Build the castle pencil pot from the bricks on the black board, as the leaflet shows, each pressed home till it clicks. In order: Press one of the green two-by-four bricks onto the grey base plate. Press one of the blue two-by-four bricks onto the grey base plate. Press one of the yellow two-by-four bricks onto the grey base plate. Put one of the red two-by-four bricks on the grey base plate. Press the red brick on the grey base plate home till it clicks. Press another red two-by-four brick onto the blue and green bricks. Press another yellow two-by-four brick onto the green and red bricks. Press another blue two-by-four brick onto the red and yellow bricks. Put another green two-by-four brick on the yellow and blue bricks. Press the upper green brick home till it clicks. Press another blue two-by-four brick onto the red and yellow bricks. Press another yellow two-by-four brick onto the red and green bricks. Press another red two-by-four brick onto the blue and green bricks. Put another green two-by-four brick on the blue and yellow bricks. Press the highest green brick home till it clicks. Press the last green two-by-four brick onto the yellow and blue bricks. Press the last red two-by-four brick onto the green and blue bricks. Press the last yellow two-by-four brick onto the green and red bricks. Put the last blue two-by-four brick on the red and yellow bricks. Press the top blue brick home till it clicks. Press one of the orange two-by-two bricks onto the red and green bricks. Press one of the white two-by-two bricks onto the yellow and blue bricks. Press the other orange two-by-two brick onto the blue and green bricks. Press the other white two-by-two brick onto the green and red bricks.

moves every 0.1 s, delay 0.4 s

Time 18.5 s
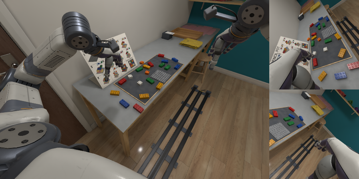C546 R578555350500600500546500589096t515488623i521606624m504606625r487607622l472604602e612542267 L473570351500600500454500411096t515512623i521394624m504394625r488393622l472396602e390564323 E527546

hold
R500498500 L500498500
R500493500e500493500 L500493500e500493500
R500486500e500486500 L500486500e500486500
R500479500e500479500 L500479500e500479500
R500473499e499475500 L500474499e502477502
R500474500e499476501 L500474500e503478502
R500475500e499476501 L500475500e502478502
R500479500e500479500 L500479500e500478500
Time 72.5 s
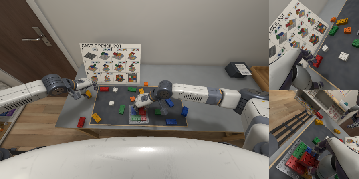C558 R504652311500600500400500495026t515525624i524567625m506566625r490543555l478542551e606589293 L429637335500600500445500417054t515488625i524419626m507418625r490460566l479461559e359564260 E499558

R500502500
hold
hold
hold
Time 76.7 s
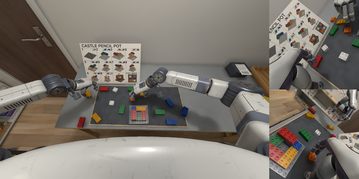C558 R505652337499600500400499491055t515512624i524581626m507582625r490541564l479538559e598587301 L429637334500600500445500417054t515488625i524419626m507418625r490460566l479461559e359564260 E499558

hold
hold
hold
R500508500t500505500i500495500m500495500
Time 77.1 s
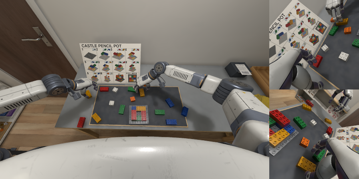C558 R510656351500600499401500488055t515512624i524581626m507582625r490541566l478539559e592588304 L429637334500600500445500417054t515488625i524419626m507418625r490460566l479461559e359564260 E499558

R500515500
R499518500t500505500i500494500m500495500
R500515500t500504500i500494500m500495500
R499511500t500504500i500494500m500495500
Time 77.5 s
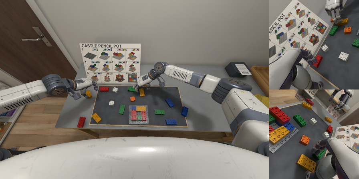C558 R510657352500600500401500488054t515512624i524581626m507582625r490541566l478539560e592588305 L429637335500600500445500417054t515488625i524419626m507418625r490460566l479461559e359564260 E499558

R500507500t500504500i500493500m500495500
R500504500t500504500i500493500m500494500
Rt500504500i500493500m500494500
Rt500504500i500493500m500494500
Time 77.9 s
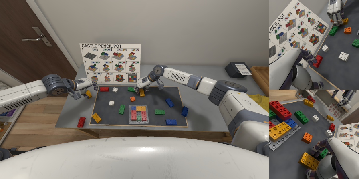C558 R510664352500600500401500488041t515518624i524573626m507574626r490541566l478539560e590591304 L429637334500600500445500417054t515488625i524419626m507418625r490460566l479461559e359564260 E499558

R500500500t499500500i500498499m500494500
Rt500504499i499495498m500498499
R501499500t501514497i499492498m499495498r500500498l500500498
R500493500t502523494i498489497m499492496r500500497l501500497
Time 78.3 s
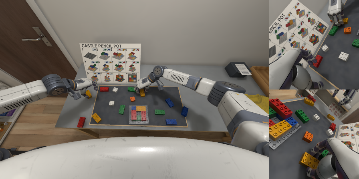C558 R510665352500600500401500488030t515522625i524566626m507567626r490541566l478539560e589592304 L429637335500600500445500417054t515488625i524419626m507418625r490460566l479461559e359564260 E499558

R500485499500498500500t502525493i498487496m499490496
R499477494500493500500t503525493i498486496r500500497l501501497
R499474488500486500500r500500497
R499476478500479500500l500500498
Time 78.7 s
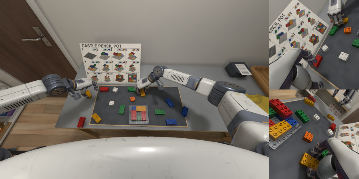C558 R510665352500600500401500488028t515522624i524564626m506565625r490541564l478539558e589592304 L429637334500600500445500417054t515488625i524419626m507418625r490460566l479461559e359564260 E499558

R499481470500473500500r500500497l500500498e502490505
R499486464500470500500
R499488462499469500500r500501497l500501498
R499491460499469499500
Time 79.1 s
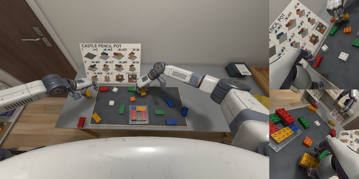C558 R510656349500600500403500476026t515523624i524564626m506565625r490541561l479540555e591589305 L429637335500600500445500417054t515488625i524419626m507418625r490460566l479461559e359564260 E499558

R498491461499469500500
R498494461500469500500r499501499l500501499
R498495460499469500500e492497506
R498496460499469499500
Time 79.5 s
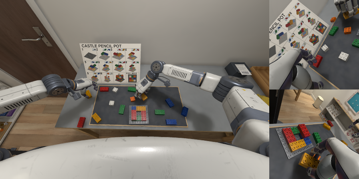C558 R510651335500600500419500441026t515523624i524564626m506565625r491541558l479541552e592586306 L429637335500600500445500417054t515488625i524419626m507418625r490460566l479461559e359564260 E499558

R498497461499469499500
R499499462500469500500
R499502466500471500500
R499505473499475500500
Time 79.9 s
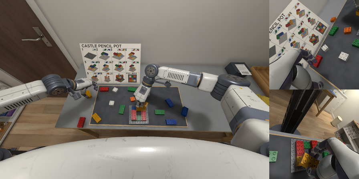C558 R509648320500600501449500414026t515523624i524564626m506565625r490542556l478542551e590585308 L429637335500600500445500417054t515488625i524419626m507418625r490460566l479461559e359564260 E499558

R499507481499481500500
R499508490499489500500
R500508496
R500505499
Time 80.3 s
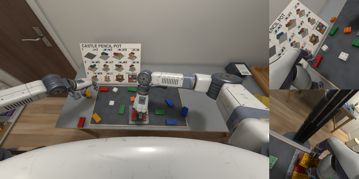C558 R509648306500600501487501401026t515523624i524564626m506565625r490542556l478542551e585585310 L429637335500600500445500417054t515488625i524419626m507418625r490460566l479461559e359564260 E499558

hold
hold
hold
R499503499499503498500
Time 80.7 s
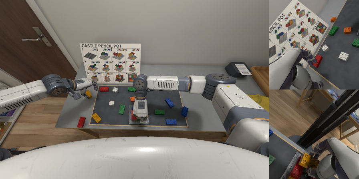C558 R508651302500600500501500400026t515523624i524564626m506565625r490542556l478542551e581587311 L429637334500600500445500417054t515488625i524419626m507418625r490460566l479461559e359564260 E499558

R498506498498506496500
R498510498e495503501
R498512499
R498512500
R498509500
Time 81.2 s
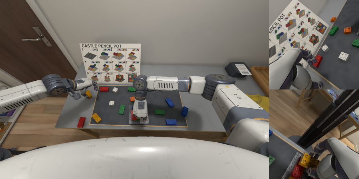C558 R508652302501600499499499400026t515523624i524564626m506565625r490542556l478542551e581588311 L429637335500600500445500417054t515488625i524419626m507418625r490460566l479461559e359564260 E499558

R498506500
R499504500
R499503500
R500503500t504524493i497485495r500501499
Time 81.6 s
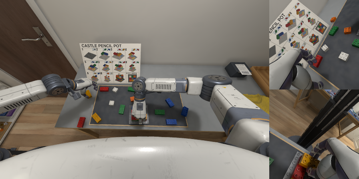C558 R507656301503600498495498400026t515523624i524564626m506565625r490542556l478542551e579589311 L429637334500600500445500417054t515488625i524419626m507418625r490460566l479461559e359564260 E499558

hold
hold
hold
R500506500t505535487i497480492m499485493
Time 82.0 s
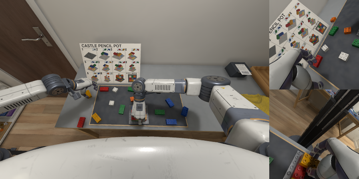C558 R507657302503600498495498400026t515523624i524564626m506565625r490542556l478542551e578590310 L429637335500600500445500417054t515488625i524419626m507418625r490460566l479461559e359564260 E499558

R500510500t506542482i496476490m499481491
R500513500t506543481
R500515500t505542481m500481491
R499515500m500481491
R499514500
R500514501500501499500
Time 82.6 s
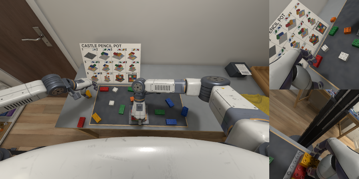C558 R507658302503600498496498400025t515524624i523563626m506564625r490543556l478542551e578590310 L429637335500600500445500417054t515488625i524419626m507418625r490460566l479461559e359564260 E499558

R500513501
hold
hold
hold
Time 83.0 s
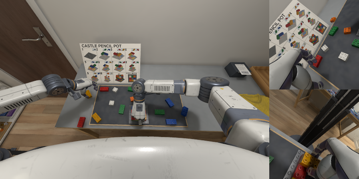C558 R507659302503600498496498400025t515524624i521563626m507564624r490543556l478542551e578591311 L429637335500600500445500417054t515488625i524419626m507418625r490460566l479461559e359564261 E499558

R500507501t502523494i500488496m499490497
R500501501t500499500i500499500m500499500
R500500501t500498500i500502500m500502500
R500500501t500497500i499504500m500504500
Rt500492499i499513499m500510500r500499502l500499501
R500498500t500488500i501519499m500517501r500497503l500500503
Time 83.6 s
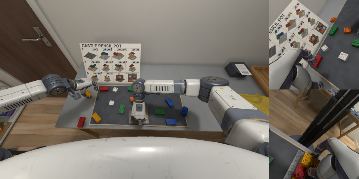C558 R507659302504600499496499400026t515523624i521564626m507564624r490543556l478542551e577591311 L429637335500600500445500417054t515488625i524419626m507418625r490460566l479461559e359564261 E499558

R502489500t500493501i502513500m500512501r500498506l500499504
R507480499i502505500r500499504
R525478498500499501500i502499500l501498504
R545485495500498501500t500501500m499500500r500500502e543483489
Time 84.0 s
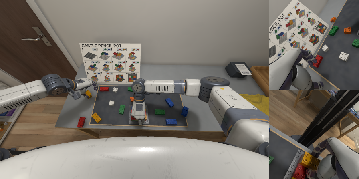C558 R507659302504600498495498400042t515517623i520573625m507573624r490542557l478541552e578591310 L429637335500600500445500417054t515488625i524419626m507418625r490460566l479461559e359564260 E499558

R558492493500498501500r500500502l501499503e553482481
R562497492501498501500r500500502e553482476
R562501493501498501500r500500502e551484471
R561503493500498501500r500500502l500500501e547484469
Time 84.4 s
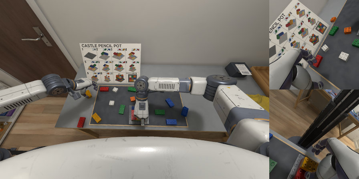C558 R513652301503600498496499400055t515512625i523582625m507582625r490540562l478540557e583588310 L429637334500600500445500417054t515488625i524419626m507418625r490460566l479461559e359564260 E499558

R556506494500498501500r500500502e541485469
R550509494500498501500e533488471
R537511495e522491479
R525511497500499500500
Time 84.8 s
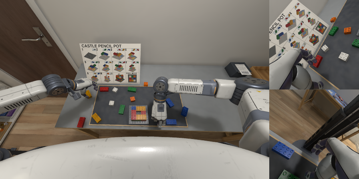C558 R536652298501600500498500400055t515512624i523582625m506582625r490540565l479539559e602581301 L429637334500600500445500417054t515488625i524419626m507418625r490460566l479461559e359564260 E499558

R512508499
hold
hold
hold
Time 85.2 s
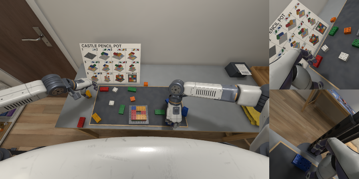C558 R553655296500600500501500400055t515512624i523582625m506582625r490540566l479539560e616576290 L429637335500600500445500417054t515488625i524419626m507418625r490460566l479461559e359564260 E499558

R499510501500501500500t500505500i500495500m500495500
R498519502500502500500
R498522501500502500500t500505500i500495500m500495500
R499517501t500504500i500495500m500495500
R500511500t500504500i500495500m500496500
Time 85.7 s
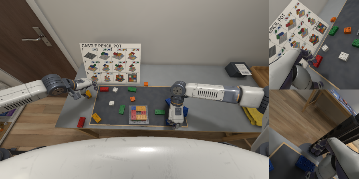C558 R556656296500600500501500400055t515512624i523582625m506582625r490540566l479539560e617576288 L429637334500600500445500417054t515488625i524419626m507418625r490460566l479461559e359564260 E499558

R500507500t500504500i500495500m500496500
Rt500504500i500495500m500496500
R500502500t500504500i500495500m500496500
Rt500504500i500495500m500496500
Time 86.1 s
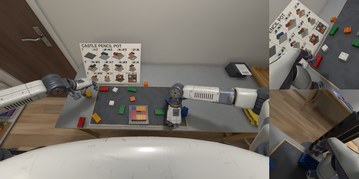C558 R555663296500600500499500400043t515518624i523575625m506575625r490540566l479539560e615579289 L429637334500600500445500417054t515488625i524419626m507418625r490460566l479461559e359564260 E499558

R500500500t500505500i500495500m500496500
Rt500500499i500501500m500496500
R500499500t500505499i500498499m500499499
R500493500t501514497i499493498m500496498r500500498l500500498
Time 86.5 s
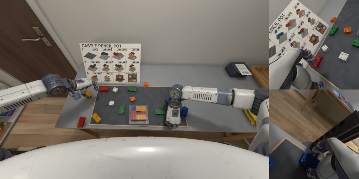C558 R555665296500600500499500400032t515523625i523569625m506570625r490540566l479539560e615580289 L429637335500600500445500417054t515488625i524419626m507418625r490460566l479461559e359564260 E499558

R499484500500502500500t502523494i499489497m500492497r500500497l501500497
R495477502500508500500t502523493i499488497m500490497r500500497
R489474505500515500500m500489496r500500497l501501497
R480477509500523500500r500500497
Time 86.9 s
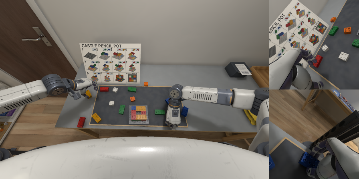C558 R555665296500600500499500400030t515523624i524568625m506567625r490540566l479539560e615580289 L429637335500600500445500417054t515488625i524419626m507418625r490460566l479461559e359564260 E499558

R473481511500528500500r500500497l500500498
R468486513499532500500r500500497l500500498
R466488514500533500500e498500503
R466491515500533500500i498488496r500501497l500501498e498500503
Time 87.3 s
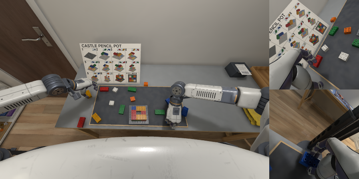C558 R553657297500600500489500401026t515526624i524567625m506568625r490540563l479539556e617577288 L429637335500600500445500417054t515488625i524419626m507418625r490460566l479461559e359564260 E499558

R466492515500533500500
R465494515500533501500
R465495514501533501500t503522493i498488497r500501499l500501499
R465496514501533501500
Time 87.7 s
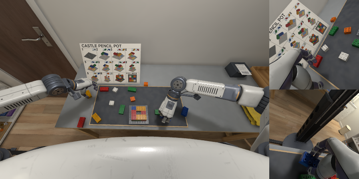C558 R542651302501600500452500413026t515526624i524567625m507567625r490540559l479540553e617577288 L429637334500600500445500417054t515488625i524419626m507418625r490460566l479461559e359564260 E499558

R466497514501533500500
R467499514501532500500r499501499
R469502512501531501500
R475505510501527501500e493508503
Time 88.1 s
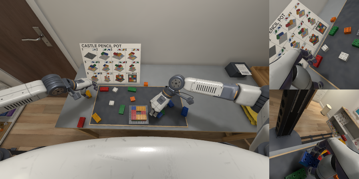C558 R529648308501600499419500441026t515526624i524567625m507567625r490541557l478541552e615579289 L429637334500600500445500417054t515488625i524419626m507418625r490460566l479461559e359564260 E499558

R482507507500522501500
R491508504500512500500
R497508501
R500506501501501500500
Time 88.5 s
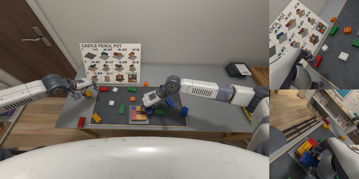C558 R516648313501600500402501480026t516526624i524567625m507567625r490542556l478542551e612582291 L429637334500600500445500417054t515488625i524419626m507418625r490460566l479461559e359564260 E499558

R500503500
hold
hold
R500503500499500500500
